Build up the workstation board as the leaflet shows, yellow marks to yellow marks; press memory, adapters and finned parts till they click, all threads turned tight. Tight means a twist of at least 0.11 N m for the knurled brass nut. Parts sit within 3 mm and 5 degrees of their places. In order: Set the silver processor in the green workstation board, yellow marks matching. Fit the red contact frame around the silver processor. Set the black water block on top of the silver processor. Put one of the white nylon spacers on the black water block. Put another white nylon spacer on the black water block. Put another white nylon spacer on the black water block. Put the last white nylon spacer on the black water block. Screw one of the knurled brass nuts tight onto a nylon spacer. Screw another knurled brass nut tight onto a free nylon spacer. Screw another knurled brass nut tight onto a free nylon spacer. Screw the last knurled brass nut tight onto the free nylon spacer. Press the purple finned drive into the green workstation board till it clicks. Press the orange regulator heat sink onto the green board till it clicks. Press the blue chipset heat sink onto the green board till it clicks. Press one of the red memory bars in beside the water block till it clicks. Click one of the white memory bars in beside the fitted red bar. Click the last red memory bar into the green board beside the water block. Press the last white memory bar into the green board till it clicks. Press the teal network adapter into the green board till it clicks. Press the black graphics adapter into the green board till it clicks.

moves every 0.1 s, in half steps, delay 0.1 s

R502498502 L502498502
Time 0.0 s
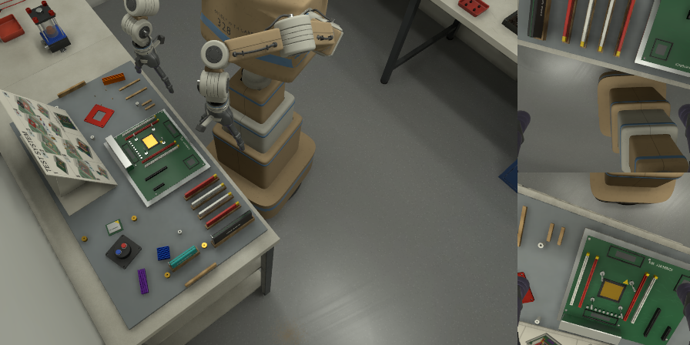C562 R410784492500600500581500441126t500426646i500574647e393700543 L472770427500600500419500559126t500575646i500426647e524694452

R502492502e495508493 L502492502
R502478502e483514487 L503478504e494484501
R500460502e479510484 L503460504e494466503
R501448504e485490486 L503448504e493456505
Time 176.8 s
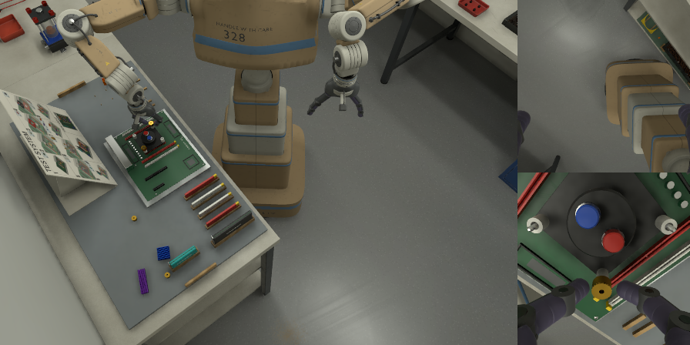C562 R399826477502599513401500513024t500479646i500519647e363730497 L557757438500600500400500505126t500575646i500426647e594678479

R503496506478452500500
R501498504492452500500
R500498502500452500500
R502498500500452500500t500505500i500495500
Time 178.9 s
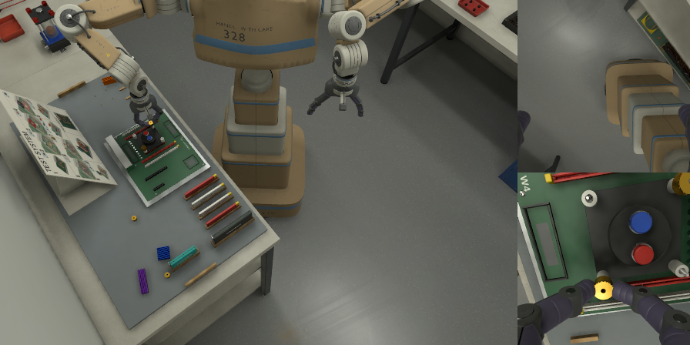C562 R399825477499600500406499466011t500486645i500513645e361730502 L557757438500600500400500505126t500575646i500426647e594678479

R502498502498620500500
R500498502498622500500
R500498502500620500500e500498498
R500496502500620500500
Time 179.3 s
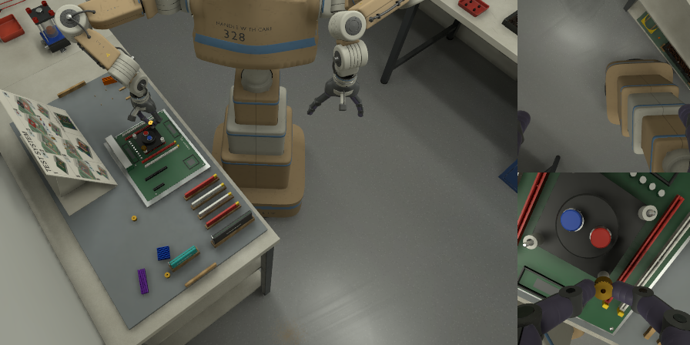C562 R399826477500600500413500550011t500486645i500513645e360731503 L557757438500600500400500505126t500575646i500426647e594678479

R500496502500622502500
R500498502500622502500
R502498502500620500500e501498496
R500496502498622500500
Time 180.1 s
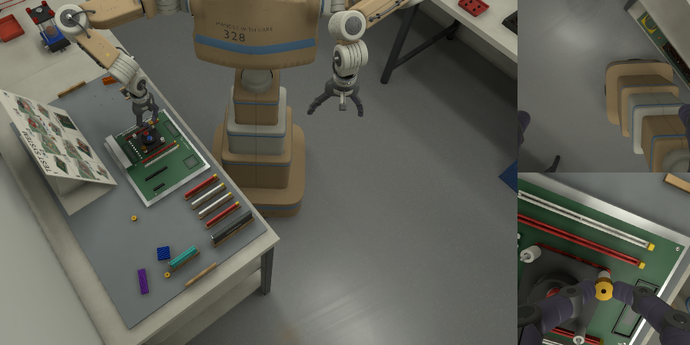C562 R399825477500600500565500576011t500486645i500513645e360731503 L557757438500600500400500505126t500575646i500426647e594678479

R500496502500620500500
R500496502500622500500
R500496502500620502500
R500498502500620500500
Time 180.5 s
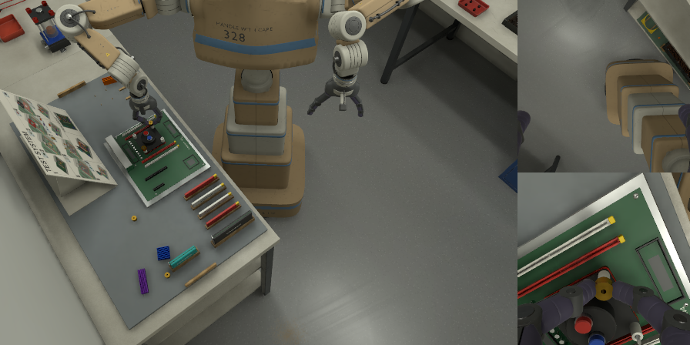C562 R399825477500600500600500499011t500486645i500513645e360731503 L557757438500600500400500505126t500575646i500426647e594678479

R500498502500622500500
R500498502500620500500e500498498
R500496502500622502500
R500496502500624502500
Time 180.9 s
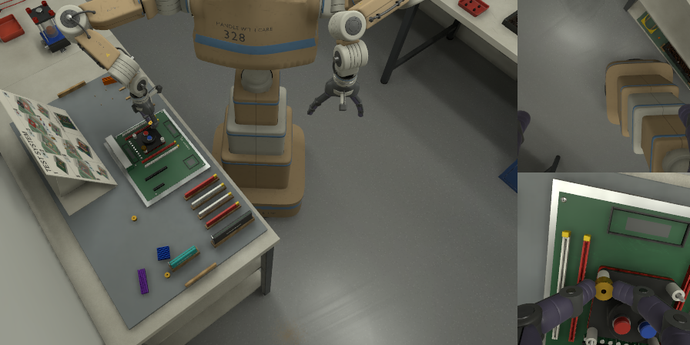C562 R399826477500600500563500422011t500486645i500513645e360732503 L557757438500600500400500505126t500575646i500426647e594678479

R500496502498624500500
R500498502498624500500
R502498502498616500500t500517492i500477489e501496496
R502498502500572500500t500506498i500492497
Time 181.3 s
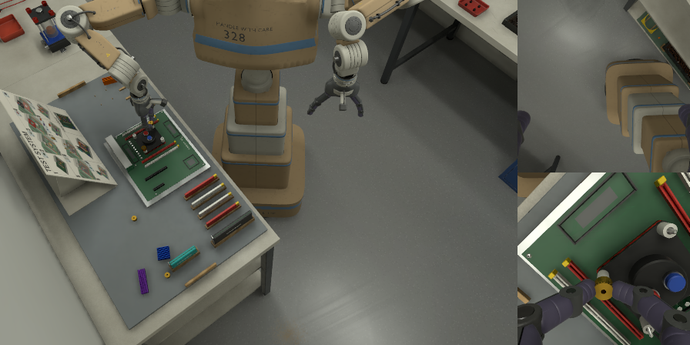C562 R399826477499600500480500402011t500486645i500513645e360733503 L557757438500600500400500505126t500575646i500426647e594678479

R500496502500524500500t500499500i500501500
R500496502500458500500t500497500i500503500
R500496502500406500500
R500498502500382500500
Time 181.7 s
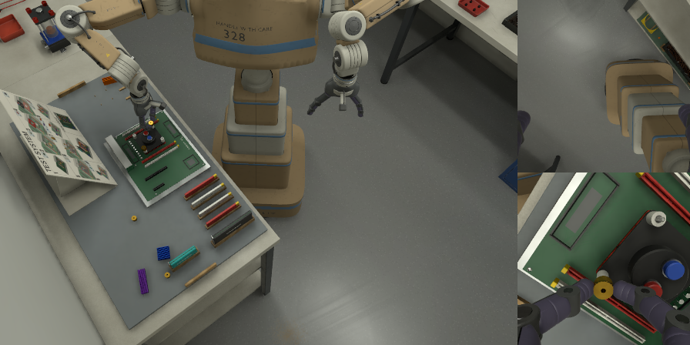C562 R399825477499600500479500402016t500483646i500516646e360732503 L557757438500600500400500505126t500575646i500426647e594678479

R502498502500374500500
R502496502500374500500e501496496
R503496504500374500500
R502496502500374500500
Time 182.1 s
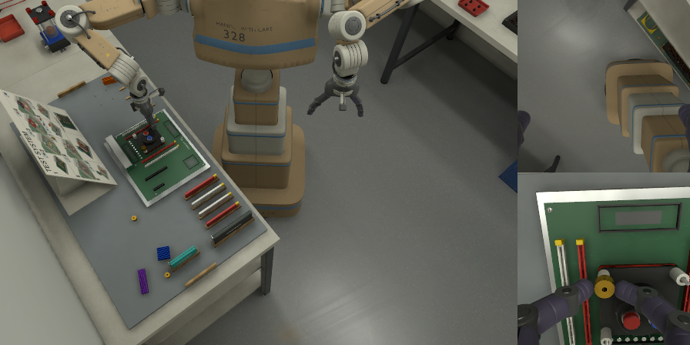C562 R399825477499600500564500423017t500483645i500517646e360732503 L557757438500600500400500505126t500575646i500426647e594678479

R502496502500378500500t500499500
R500498502500378500500e503496495
R501498504500376500500
R502496502500374500500
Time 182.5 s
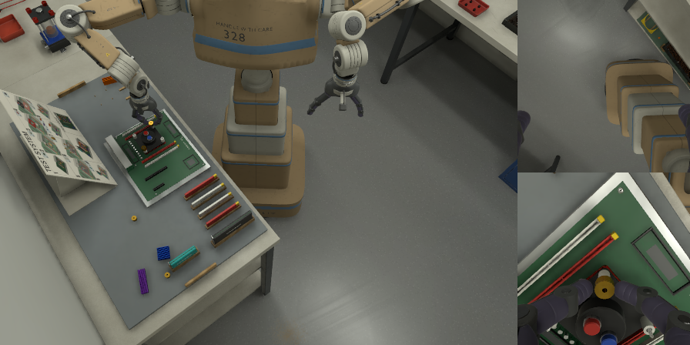C562 R399825477500600500600500502019t500482645i500517646e360732503 L557757438500600500400500505126t500575646i500426647e594678479

R502496502500378502500
R502496502500376502500e502496491
R500496502500376500500i500501500
R500496502500376500500i500501501
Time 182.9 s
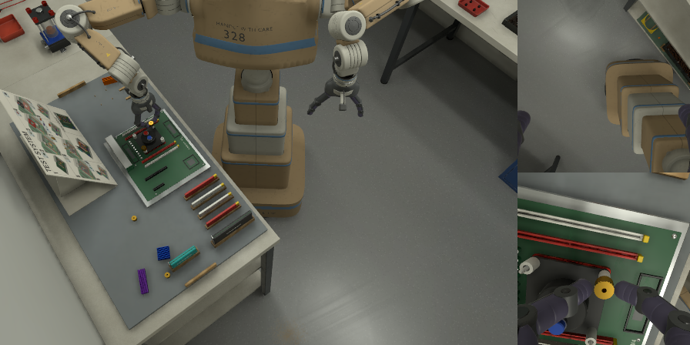C562 R399825477499600500562500579019t500482645i500517646e360731503 L557757438500600500400500505126t500575646i500426647e594678479

R502498502500374500500
R503498504500376500500t500499501e505496493
R500498502500376500500i500501500
R502496502500376500500
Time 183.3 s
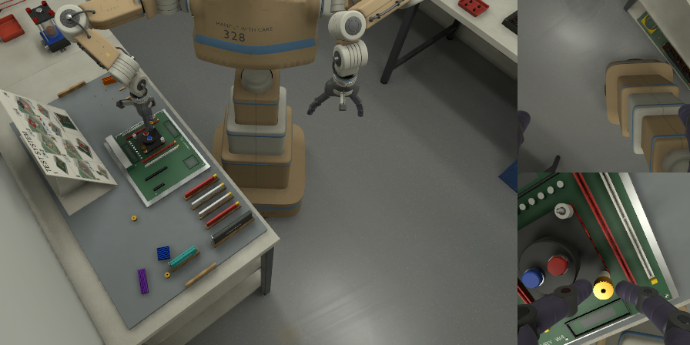C562 R399825477500600500476500597020t500481646i500518647e360731503 L557757438500600500400500505126t500575646i500426647e594678479

R502496502500376500500
R502496502500376500500e501496496
R500498502500378500500
R502496502500374500500
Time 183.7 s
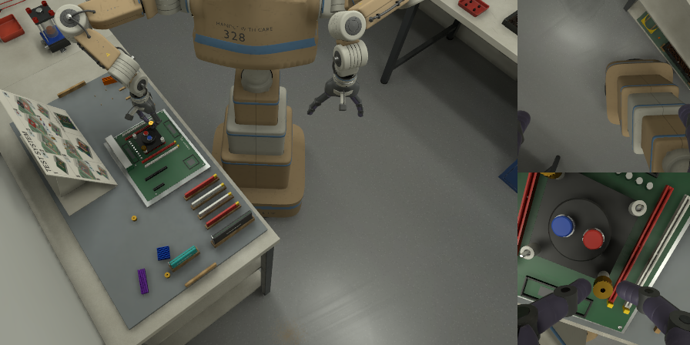C562 R399825477499600500410500543022t500481646i500519646e361731503 L557757438500600500400500505126t500575646i500426647e594678479

R502496502500374500500t500506500i500496500
R502498502500376500500e501496496
R500498502500384500500i500496500
R500496502500426500500t500500499i500495500
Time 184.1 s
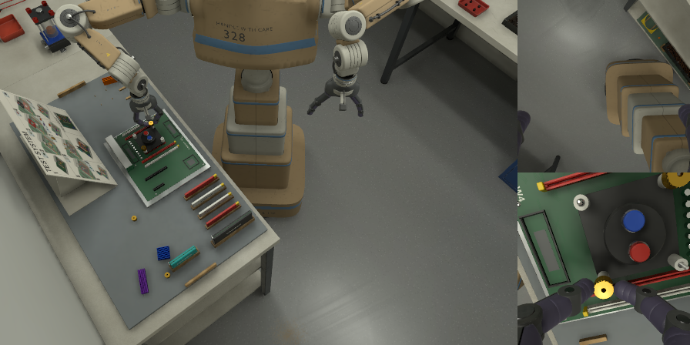C562 R399825477500600500410500456016t500484647i500516646e361730502 L557757438500600500400500505126t500575646i500426647e594678479

R500498502500470500500t500510496i500489496
R500498502t500519491i500477489
Rt500526487i500469482
R500496502500508500500
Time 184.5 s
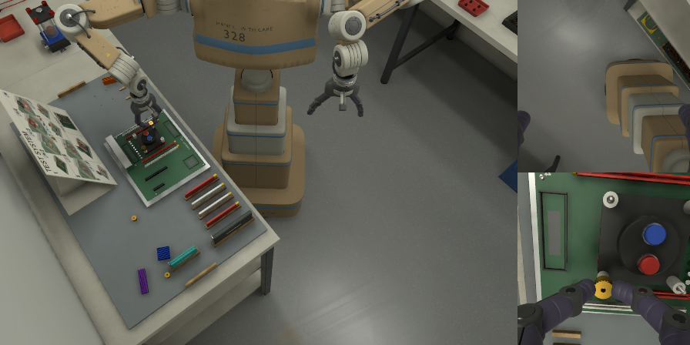C562 R399825477500600500422500437011t500486646i500513646e361730502 L557757438500600500400500505126t500575646i500426647e594678479

R500496502500550500500
R500496502500596502500t500524488
R500496502500620502500e501496494
R500496502500622500500
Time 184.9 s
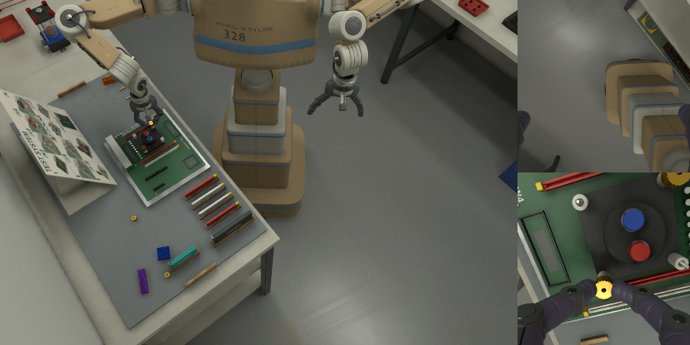C562 R399825477499600500403499477010t500487646i500513646e361731502 L557757438500600500400500505126t500575646i500426647e594678479

R500496502498624500500
R501496504500626502500
R501496504500622502500e499500496
R501496504500622500500t500523488
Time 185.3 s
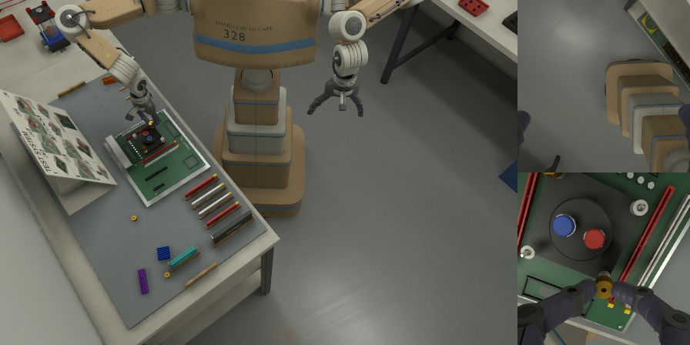C562 R399825477499600501422499562010t500487646i500513646e361731502 L557757438500600500400500505126t500575646i500426647e594678479

R501496504500622500500
R501496504500624500500e503496495
R501496504500622502500
R501496504500622502500
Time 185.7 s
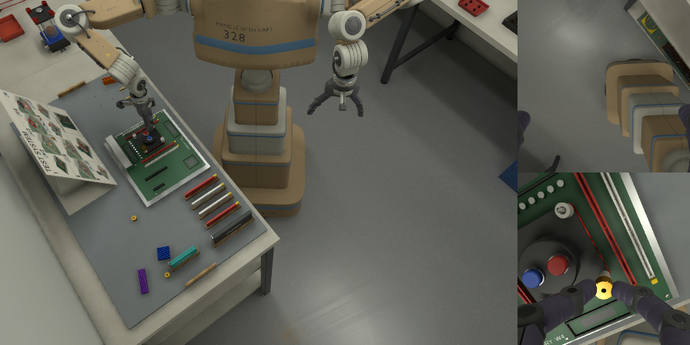C562 R399825477500600500498500600010t500487646i500513646e360731503 L557757438500600500400500505126t500575646i500426647e594678479

R501496504500624500500
R501496504500624500500
R501496504500624500500
R500496502500624500500e500496498
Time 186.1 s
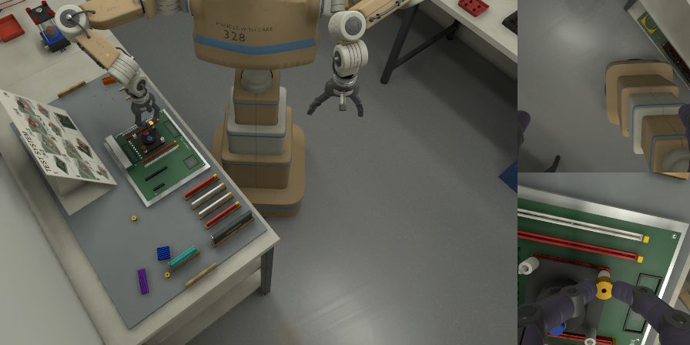C562 R399825477500600500577500564010t500487646i500513646e360732503 L557757438500600500400500505126t500575646i500426647e594678479

R500496502500622500500
R502494502500624500500
R502496502500624500500
R502496502500622500500
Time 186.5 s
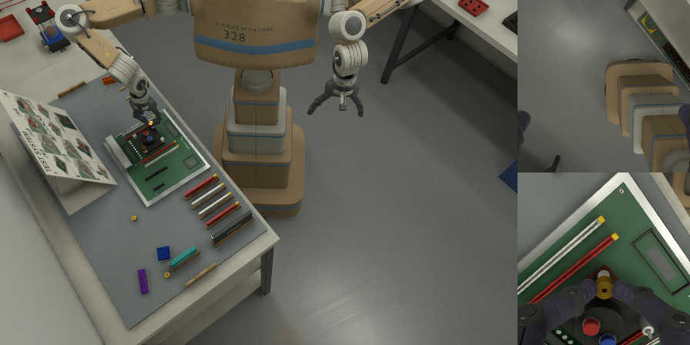C562 R399825477500600500598500481010t500487646i500514646e360732504 L557757438500600500400500505126t500575646i500426647e594678479

R500494502500624502500e503498493
R500494502500624502500i500468482
R502496502500622500500
R500496502500626500500
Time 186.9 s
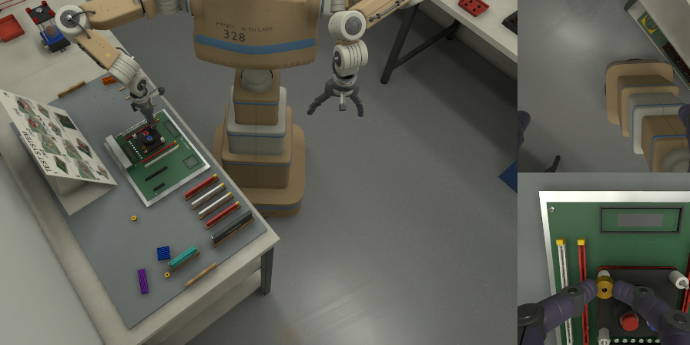C562 R399825477500600500547500412010t500487646i500514646e360732503 L557757438500600500400500505126t500575646i500426647e594678479

R500494502498624500500e502498498
R500496502498616500500t500517492i500475487
R500496502500576500500t500506498i500491497
R500494502500524500500t500499500i500501500
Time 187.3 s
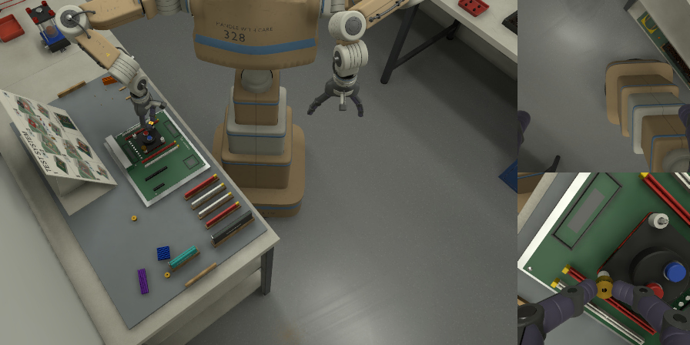C562 R399826477500600500466500406011t500487646i500514646e360732504 L557757438500600500400500505126t500575646i500426647e594678479

R500496502500458500500t500497500i500503500
R500496502500406500500t500497500i500503500
R500498502500380500500e503492493
R502498502500378500500i500502500
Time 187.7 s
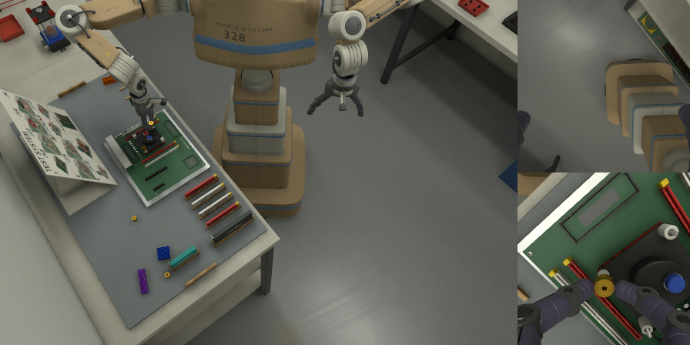C562 R399825477500600500503500400018t500483646i500517646e360733504 L557757438500600500400500505126t500575646i500426647e594678479

R502498502500376500500
R502498502500374500500t500498500
R502496502500376500500
R502496502500374500500
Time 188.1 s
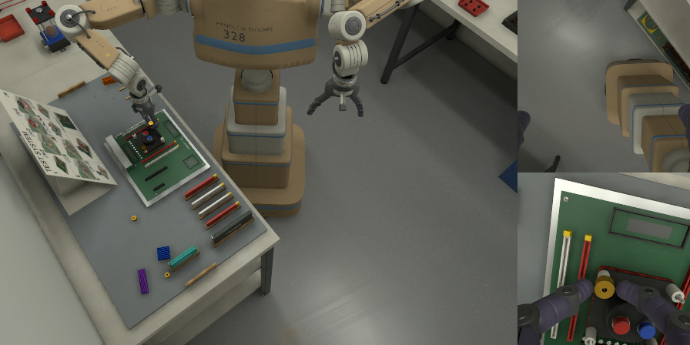C562 R399825477500600500580500440020t500482646i500519646e360732503 L557757438500600500400500505126t500575646i500426647e594678479

R501498504500374500500e503498495
R501498504500376500500
R502498502500378500500
R502498502500374500500e503496493
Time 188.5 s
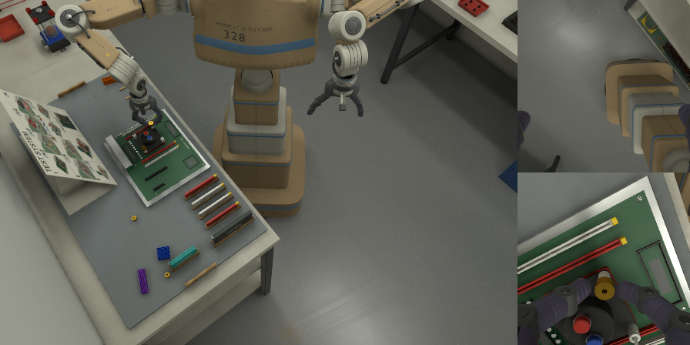C562 R399826477500600500597500525022t500481646i500519646e360732503 L557757438500600500400500505126t500575646i500426647e594678479

R502496502500374500500
R502496502500374500500
R502498502500376500500
R500498502500374500500e499494496
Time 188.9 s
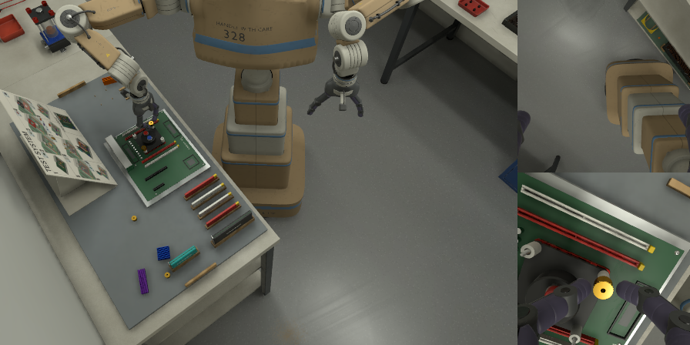C562 R399826477500600501541500591022t500481646i500519646e361731503 L557757438500600500400500505126t500575646i500426647e594678479

R500498502500374500500
R502498502500374500500
R502496502500378498500
R502496502500374498500
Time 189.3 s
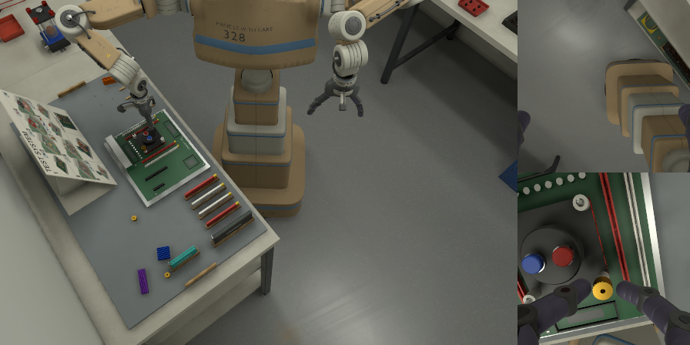C562 R399826477499600501454499589022t500481646i500519646e361731502 L557757438500600500400500505126t500575646i500426647e594678479

R500498502500374500500e501496496
R500498502500376500500
R502496502500376500500
R503496504500376500500t500506500i500496500
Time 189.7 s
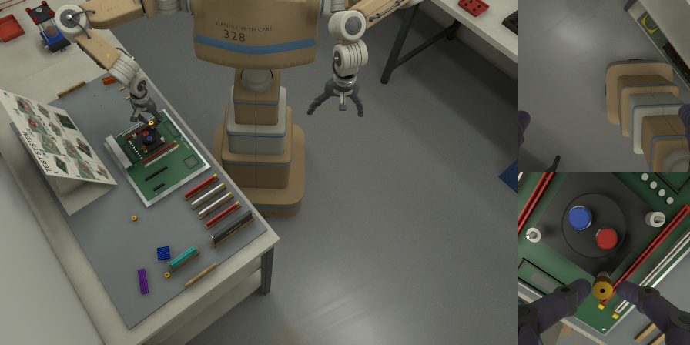C562 R399826477500600501402499520022t500481646i500519646e361731502 L557757438500600500400500505126t500575646i500426647e594678479

R502498502500374498500e501492496
R500498502500382498500t500506500i500496500
R500496502500426500500t500501499i500496500
R501498504500472500500t500510496i500488496
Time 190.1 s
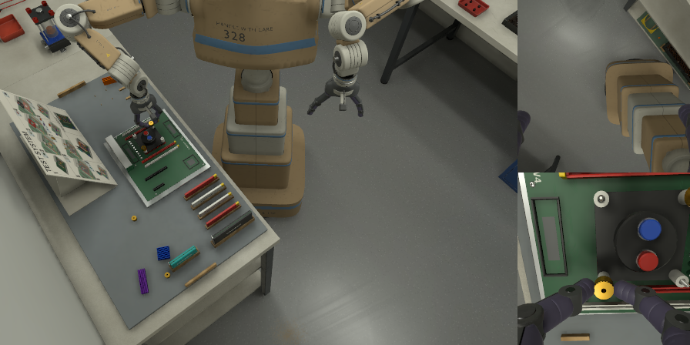C562 R399826477500600500420500440015t500485647i500516647e361730502 L557757438500600500400500505126t500575646i500426647e594678479

R500498502t500518491i500476488
Rt500524488i500468482
R500496502500508500500i500470483
R500496502500550500500t500524488i500469483
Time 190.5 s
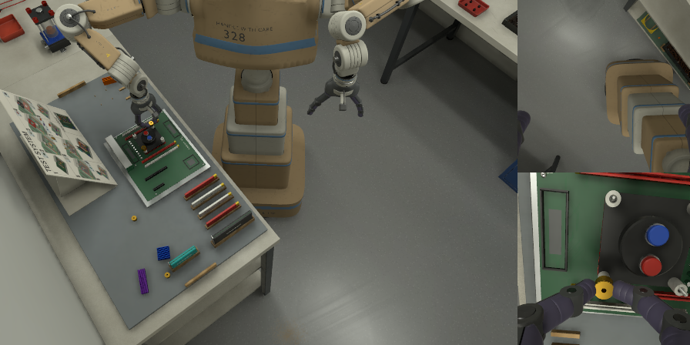C562 R399826477500600500423500436011t500486646i500513646e361730502 L557757438500600500400500505126t500575646i500426647e594678479

R500496502500594500500
R500496502500618502500
R500496502500624502500i500469482
R500496502498624500500e502496498
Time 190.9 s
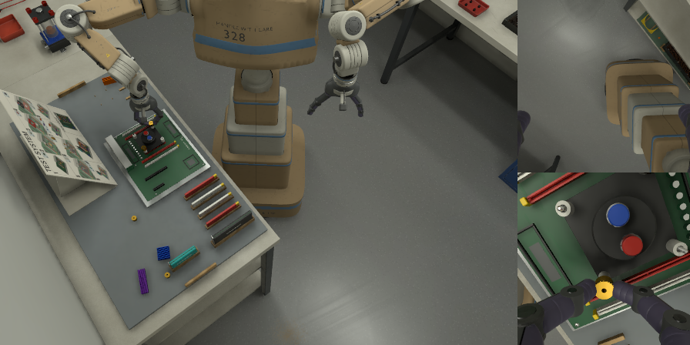C562 R400826477500600501400500496011t500487646i500513646e361731503 L557757438500600500400500505126t500575646i500426647e594678479

R500496502498626500500
R500496502500624500500
R500496502500626500500
R500496502500624502500
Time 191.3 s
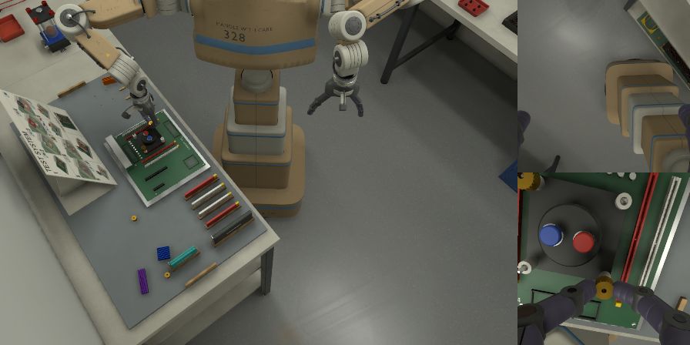C562 R400826477500600500435500576011t500487646i500513646e360731503 L557757438500600500400500505126t500575646i500426647e594678479

R500496502500624502500
R500496502500622500500e503498495
R500496502500626500500
R500496502500624500500
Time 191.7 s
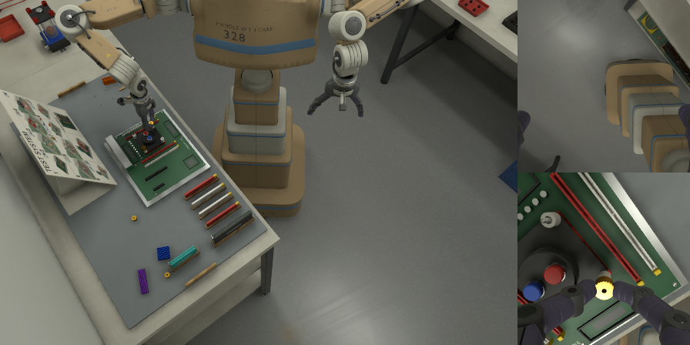C562 R399826477500600500519500598011t500487646i500514646e360731503 L557757438500600500400500505126t500575646i500426647e594678479

R501496504500622500500
R501496504500622500500
R501496504500624500500e503498495
R500496502500626500500
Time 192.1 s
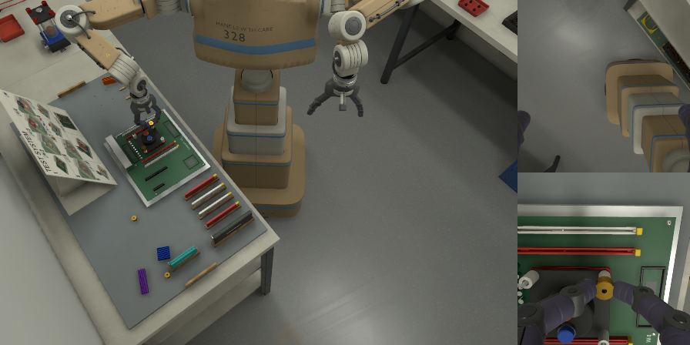C562 R399826477500600500588500547010t500487646i500514646e360732503 L557757438500600500400500505126t500575646i500426647e594678479

R500494502500622500500
R500494502500622500500
R502496502500622500500
R502496502500624500500e503496493
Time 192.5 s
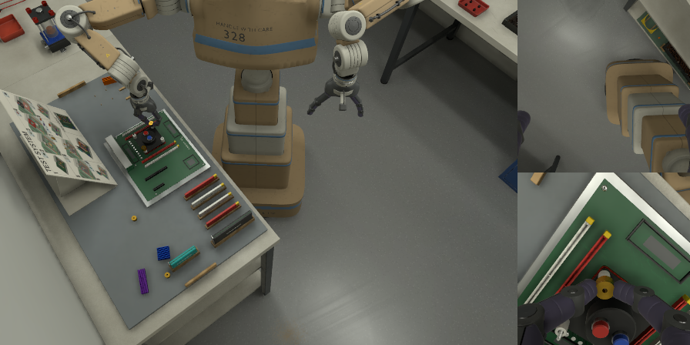C562 R399826477500600500592500462010t500487646i500514646e360732503 L557757438500600500400500505126t500575646i500426647e594678479

R502494502500626500500
R502494502500622500500
R502496502500622500500
R502496502500624500500
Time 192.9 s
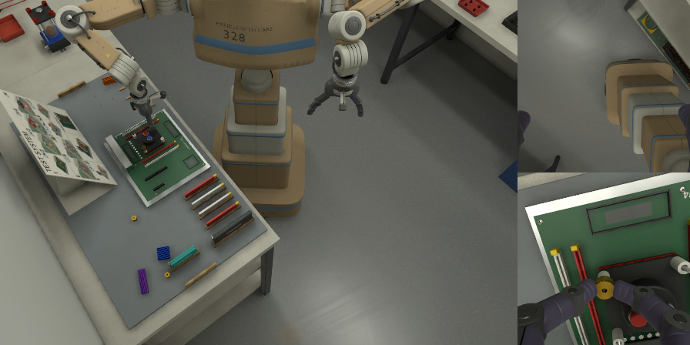C562 R399826477500600500528500404010t500487646i500514646e360732503 L557757438500600500400500505126t500575646i500426647e594678479

R500494502500616500500t500517492i500475488e502496498
R500494502500578500500t500506498i500491497
R500494500498526502500t500499500i500501500
R500496502498458502500t500497500i500503500
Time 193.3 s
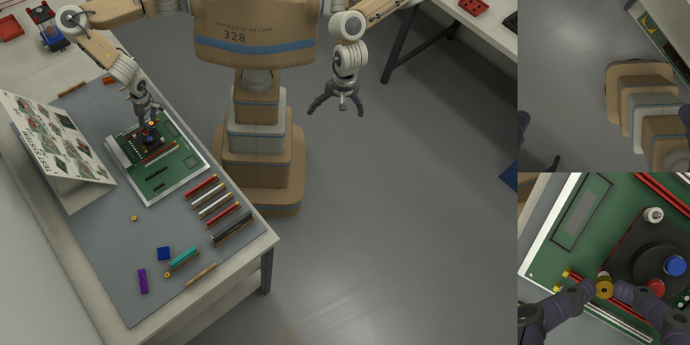C562 R399826477500600500462500407012t500486646i500514646e360732503 L557757438500600500400500505126t500575646i500426647e594678479

R502496502500406500500t500497499i500504499
R502496502500382500500
R500498502500374500500i500502500
R501498504500374500500t500499500i500500501e502496498
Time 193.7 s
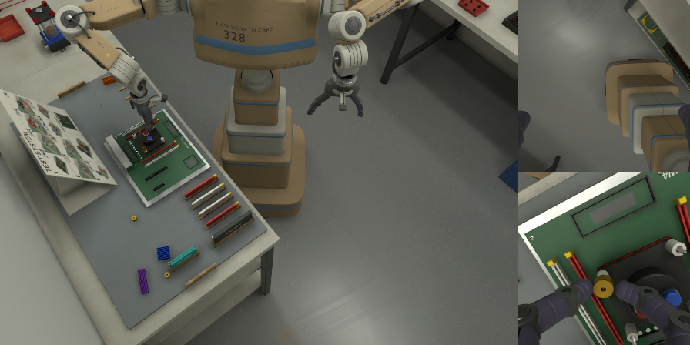C562 R399826477499600500527500404019t500482646i500518645e360732503 L557757438500600500400500505126t500575646i500426647e594678479

R502498502500376500500t500499500i500500501
R502496502500376500500t500498500
R502496502500378500500i500501500
R502496502500378502500e502494491
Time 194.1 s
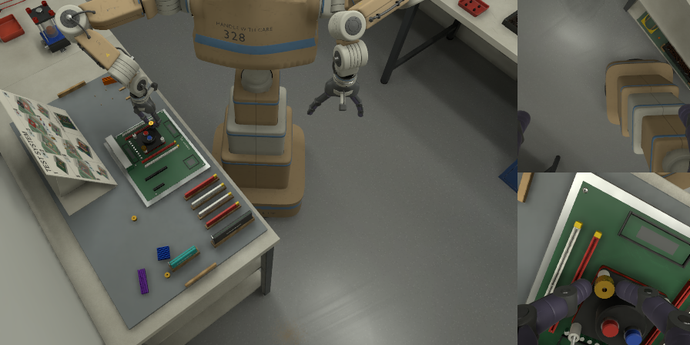C562 R399826477500600500592500461021t500481646i500518646e360732503 L557757438500600500400500505126t500575646i500426647e594678479

R501498504500376502500
R502498502500376500500
R502498502500374500500
R502496502500374500500
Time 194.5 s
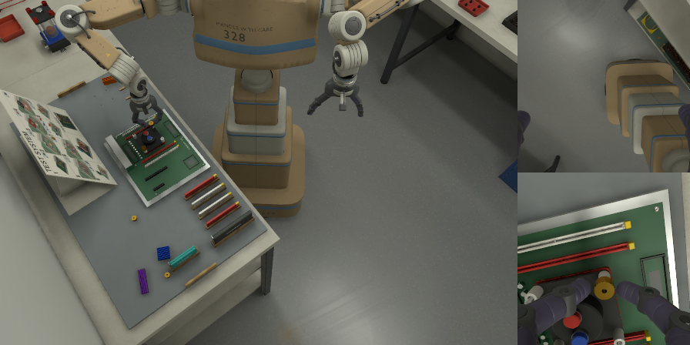C562 R399826477500600500588500547022t500480646i500519646e360732503 L557757438500600500400500505126t500575646i500426647e594678479

R500496502500374500500e501492496
R500496502500376500500
R502496502500376500500
R503498504500378500500
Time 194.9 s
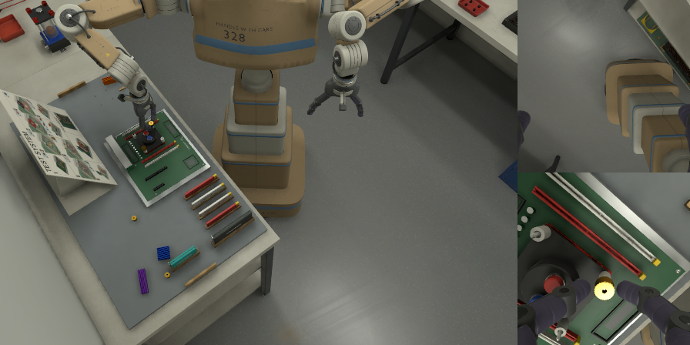C562 R399826477500600500518500598023t500480646i500519646e360731503 L557757438500600500400500505126t500575646i500426647e594678479

R502498502500374500500
R500498502500374500500
R500496502500376500500e501494496
R502496502498374500500
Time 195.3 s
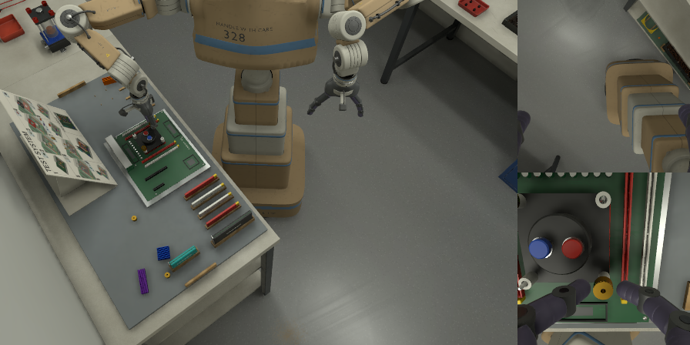C562 R399826477500600500434500575023t500480646i500519646e360731503 L557757438500600500400500505126t500575646i500426647e594678479

R502496502498374500500
R503498504500374500500
R500498502500378500500t500504500i500495500e503496495
R500498502500376500500
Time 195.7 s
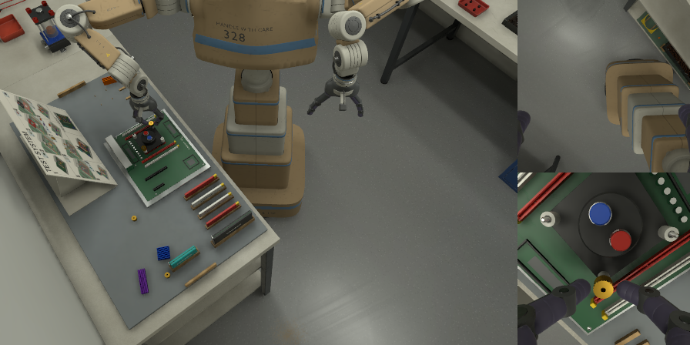C562 R399826477500600500400500496022t500480646i500519646e360731503 L557757438500600500400500505126t500575646i500426647e594678479

R502496502500382500500
R502496502500424500500t500499500i500498500
R500496502500472500500t500506498i500491496
Rt500515494i500478490
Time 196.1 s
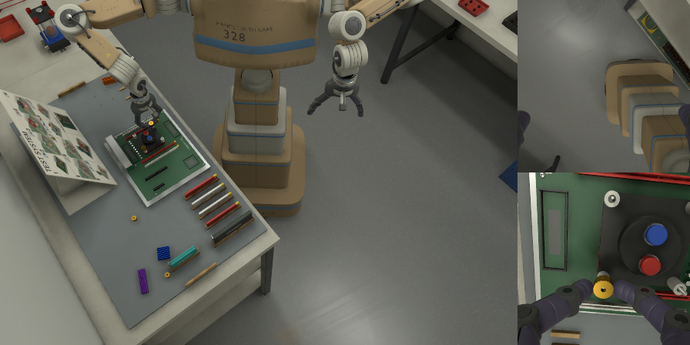C562 R399826477500600500424500435017t500483646i500516647e361730502 L557757438500600500400500505126t500575646i500426647e594678479

R502498502t500523489i500468482
R502498502500510500500
R502496502500550500500t500522489i500469482
R504496501498594500500i500469483e501496496
